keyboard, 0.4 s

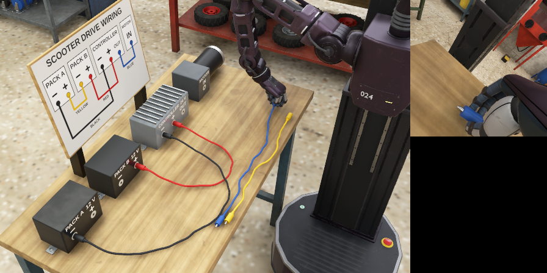R 244 1047 1300, 3 100 6, 92 0 -40, 11, tips 12 27 104, 20 51 105, 5 52 105, -8 33 52, -17 33 47. Base. Camera 1072, 0 68 73, 100 0 0

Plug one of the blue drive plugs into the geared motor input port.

> a30 r26 w70 k1 q3 j4 x11 ring 0 0 -2 little 0 0 -2
